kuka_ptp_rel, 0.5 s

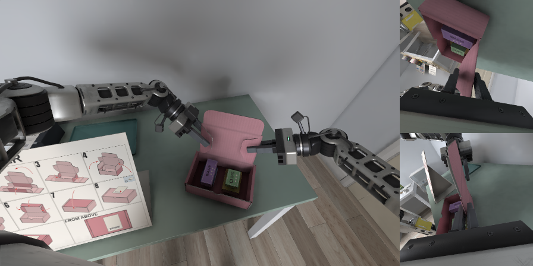R joints 37 36 -54 73 -57 61 -80, 463 -73 135, -2 93 -36, 98 -6 -19, 6. L joints 66 36 -92 71 -45 57 -78, 466 67 140, -18 -78 -60, 98 -7 -20, 34. Torso joints 481. Base. Head 12 50. Camera 115 16 590, 63 13 -77, 21 -98 0

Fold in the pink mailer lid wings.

R: PTP_REL {A1 -0.01, A2 -0.02, A3 0.03, A4 -0.08, A5 0.03, A6 0.06, A7 -0.06}
R: GRIP(0.0)
L: PTP_REL {A1 1.80, A2 5.63, A3 1.07, A4 -1.24, A5 -0.17, A6 7.07, A7 -2.32}
L: GRIP(42.1)
